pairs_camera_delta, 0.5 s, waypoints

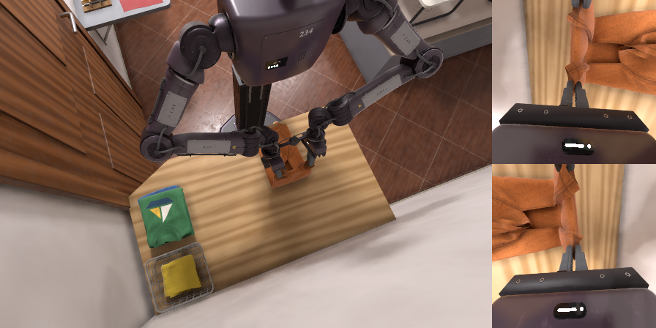R 131 39 1050, 29 63 72, 30 66 -69, 5. L 260 -8 1065, 3 72 70, -31 -66 69, 5. Base. Camera 1159, 1 -26 -96

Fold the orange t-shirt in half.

R: position x=-21 y=-57 z=+14 rotation rx=+2.2 ry=-0.9 rz=+0.2 grip=-2 | L: position x=-22 y=-56 z=+14 rotation rx=+2.1 ry=-0.9 rz=+0.3 grip=-2 | base forward=+1 left=+0 turn_left=+0.0
